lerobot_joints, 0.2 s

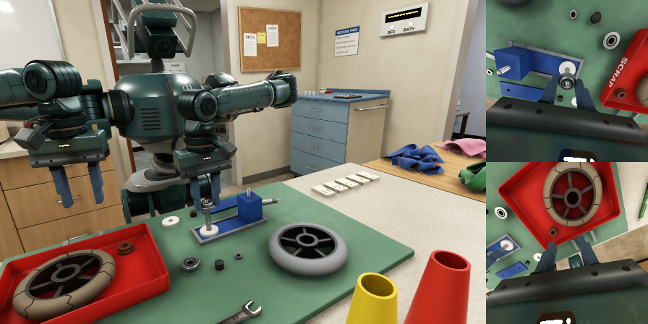R joints 109 57 -98 109 -77 95 -114, 427 -259 154, -1 0 -100, -26 -97 1, 42. L joints 97 7 -93 81 -83 88 -106, 462 -33 96, 0 0 -100, 2 -100 0, 32. Torso joints 380. Base. Camera 970 -215 360, -83 46 -31, 49 87 -5
{"right_j1.pos": 109.3, "right_j2.pos": 57.1, "right_j3.pos": -97.8, "right_j4.pos": 108.5, "right_j5.pos": -77.3, "right_j6.pos": 95.1, "right_j7.pos": -113.6, "right_grip.pos": 38, "left_j1.pos": 96.5, "left_j2.pos": 7.4, "left_j3.pos": -93.3, "left_j4.pos": 81.1, "left_j5.pos": -83.1, "left_j6.pos": 88.5, "left_j7.pos": -105.6, "left_grip.pos": 29, "t1.pos": 379.6, "forward.pos": 0.0, "left.pos": 0.0, "turn_left.pos": 0.0}

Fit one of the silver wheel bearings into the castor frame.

{"right_j1.pos": 109.3, "right_j2.pos": 57.1, "right_j3.pos": -97.8, "right_j4.pos": 108.6, "right_j5.pos": -77.3, "right_j6.pos": 95.1, "right_j7.pos": -113.6, "right_grip.pos": 38, "left_j1.pos": 96.0, "left_j2.pos": 7.4, "left_j3.pos": -93.6, "left_j4.pos": 81.3, "left_j5.pos": -83.6, "left_j6.pos": 87.9, "left_j7.pos": -105.5, "left_grip.pos": 0, "t1.pos": 379.6, "forward.pos": 0.0, "left.pos": -0.1, "turn_left.pos": 0.0}
